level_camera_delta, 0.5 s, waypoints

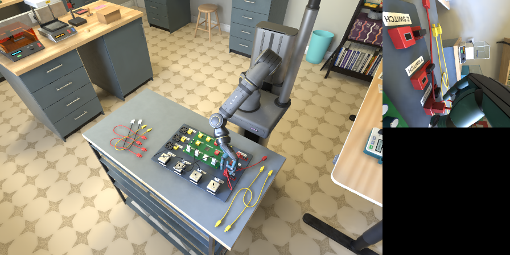R 110 861 541, -31 79 -53, 76 -12 -64, 20, tips 13 17 104, 12 62 105, 5 36 61. Base. Camera 1758, -4 73 68, 100 5 0

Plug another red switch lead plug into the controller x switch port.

R507484511501500500501t500500500i500500500m500500500 B500500500
